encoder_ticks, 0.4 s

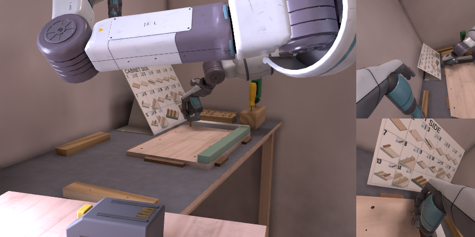R joints 104 36 -100 88 48 -57 69, 862 -127 890, 0 0 -100, 100 -2 0, 0, tips 24 46 133, 27 68 135, 9 55 81. L joints 96 47 -33 99 75 -99 11, 734 279 1313, 0 0 -100, -87 49 0, 119, tips 21 14 152, 30 -130 154, 6 -130 154. Torso joints 485. Base. Camera -450 855 1259, 80 -56 -21, -57 -82 0
3235,2459,911,3048,2594,1400,2834,0,24,46,133,27,68,135,9,55,81,3140,2582,1669,3180,2899,920,2170,119,21,14,152,30,-130,154,6,-130,154,485,0,0,2048

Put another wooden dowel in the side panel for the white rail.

3232,2458,911,3046,2591,1402,2836,0,25,50,131,28,65,133,9,55,81,3140,2581,1668,3179,2899,920,2170,119,21,13,152,30,-130,154,6,-130,154,485,0,0,2048
